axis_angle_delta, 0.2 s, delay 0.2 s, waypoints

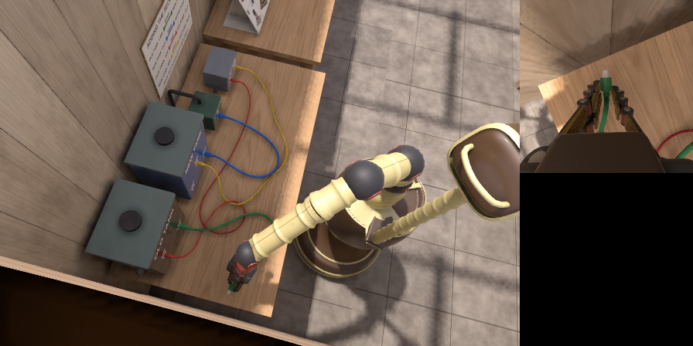R 404 596 80, 4 30 -95, 99 -15 -1, 20. Base. Camera 347 668 1454, 11 -35 -93, -90 -43 5

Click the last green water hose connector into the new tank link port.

position: 3.8 -4.1 1.4; rotation: 0.42 -0.12 -0.90 11.7; gripper: 0.0
base: 0.0 0.0 0.0
